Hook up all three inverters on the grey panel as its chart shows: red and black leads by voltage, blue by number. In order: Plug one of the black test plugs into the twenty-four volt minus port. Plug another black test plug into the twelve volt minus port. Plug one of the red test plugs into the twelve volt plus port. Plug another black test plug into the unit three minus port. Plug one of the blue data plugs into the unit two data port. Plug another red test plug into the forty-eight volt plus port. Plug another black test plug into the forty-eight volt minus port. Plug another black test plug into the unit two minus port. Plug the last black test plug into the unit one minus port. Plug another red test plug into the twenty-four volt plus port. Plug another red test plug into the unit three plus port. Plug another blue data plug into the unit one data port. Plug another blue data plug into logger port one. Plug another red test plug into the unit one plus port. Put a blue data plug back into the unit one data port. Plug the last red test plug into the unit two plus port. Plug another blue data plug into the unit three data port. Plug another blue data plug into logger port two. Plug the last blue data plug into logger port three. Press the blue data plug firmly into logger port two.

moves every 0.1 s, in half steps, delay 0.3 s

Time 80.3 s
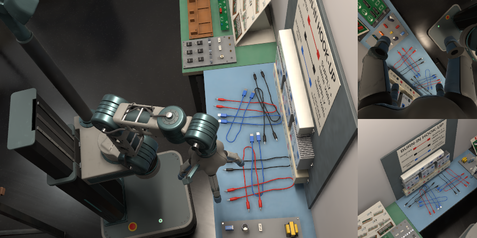C560 R481760350500600500483500599160t500407658i593500658m500593658r407500658e416713377

hold
B500500494
B500500479
R499500499 B500500460
B500500447
B500500445
R500500500 B500500452
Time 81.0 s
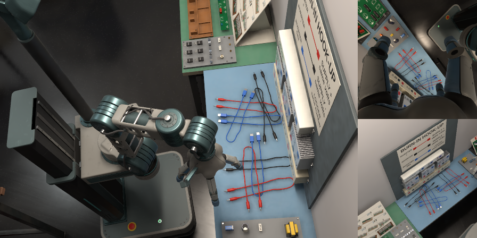C560 R478760344500600500489500599160t500407658i593500658m500593658r407500658e415713374

B500500468
B502500487
R503500503 B511500500
R503500503 B524500503
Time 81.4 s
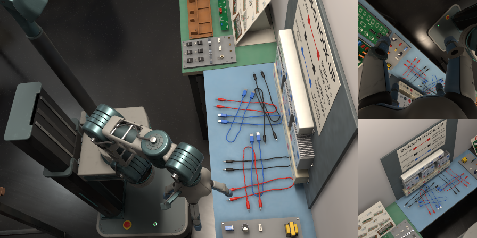C560 R469760330500600500502500600160t500407658i593500658m500593658r407500658e411713369

B533500501
B531500500
B519500500
hold
